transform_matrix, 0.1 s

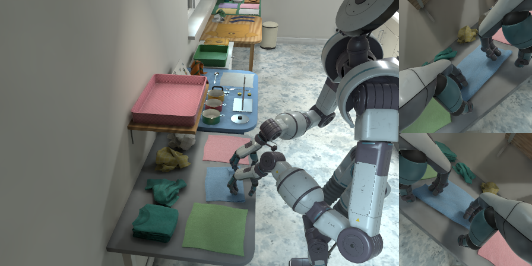R 446 -63 780, 1 -1 -100, 98 18 0, 51, tips 21 23 153, 30 94 154, 6 94 154. L 443 96 777, 0 1 -100, -99 16 0, 48, tips 21 -24 153, 30 -93 155, 6 -93 155. Base. Camera 456 1285 1892, 13 -82 -56, -99 -15 -1
right matrix: -0.181 0.983 0.006 0.446 0.983 0.181 -0.007 -0.063 -0.008 0.005 -1.000 0.780; gripper: 0.051; thumb: 0.021 0.023 0.153; index: 0.030 0.094 0.154; middle: 0.006 0.094 0.154
left matrix: -0.164 -0.986 0.002 0.443 -0.986 0.164 0.010 0.096 -0.010 0.000 -1.000 0.777; gripper: 0.048; thumb: 0.021 -0.024 0.153; index: 0.030 -0.093 0.155; middle: 0.006 -0.093 0.155
base: 0.000 0.000 0.000

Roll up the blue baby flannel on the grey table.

right matrix: -0.182 0.983 0.005 0.450 0.983 0.182 -0.006 -0.063 -0.007 0.003 -1.000 0.792; gripper: 0.069; thumb: 0.021 0.012 0.153; index: 0.030 0.103 0.154; middle: 0.006 0.104 0.154
left matrix: -0.164 -0.986 0.002 0.447 -0.986 0.164 0.009 0.095 -0.009 0.000 -1.000 0.789; gripper: 0.068; thumb: 0.021 -0.013 0.153; index: 0.030 -0.103 0.155; middle: 0.006 -0.103 0.155
